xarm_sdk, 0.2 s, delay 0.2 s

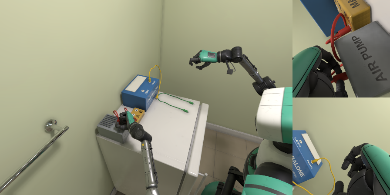R 577 -261 1148, 65 -9 -75, 65 59 49, 13, tips 17 27 107, 18 67 108, 7 44 74, -10 40 66, -21 39 60. L 760 214 954, 88 39 -26, -41 91 0, 1, tips 15 -35 105, 18 -58 107, 7 -45 63, -10 -43 56, -22 -42 50. Base. Camera 293 526 1553, 49 -60 -63, -78 -63 -1
right.set_servo_cartesian([577.0, -260.7, 1148.0, 147.0, 26.0, 116.3])
right.set_gripper_position(119)
right.move_thumb(16.7, 26.9, 106.6)
right.move_index(17.8, 67.0, 107.6)
right.move_middle(6.6, 43.6, 74.2)
right.move_ring(-10.0, 40.2, 65.8)
right.move_little(-21.2, 38.8, 59.7)
left.set_servo_cartesian([760.0, 213.7, 954.0, 179.2, 74.7, -156.8])
left.set_gripper_position(8)
left.move_thumb(14.8, -35.4, 105.0)
left.move_index(18.5, -57.5, 107.2)
left.move_middle(6.7, -45.0, 62.7)
left.move_ring(-10.5, -43.4, 55.6)
left.move_little(-22.1, -41.9, 50.4)
base.move(0.0, 0.0, 0.0)

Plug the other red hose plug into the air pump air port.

right.set_servo_cartesian([579.7, -259.2, 1147.3, 147.2, 26.0, 116.3])
right.set_gripper_position(121)
right.move_thumb(16.8, 26.9, 106.6)
right.move_middle(6.6, 43.6, 74.3)
right.move_ring(-10.1, 40.1, 65.4)
right.move_little(-20.9, 38.8, 59.7)
left.set_servo_cartesian([762.1, 218.3, 938.5, 177.0, 74.1, -158.7])
left.set_gripper_position(0)
left.move_thumb(20.8, -58.4, 90.0)
left.move_index(24.4, -33.6, 90.4)
left.move_ring(-10.7, -43.7, 55.4)
left.move_little(-21.5, -41.4, 50.7)
base.move(0.1, 0.1, 0.0)
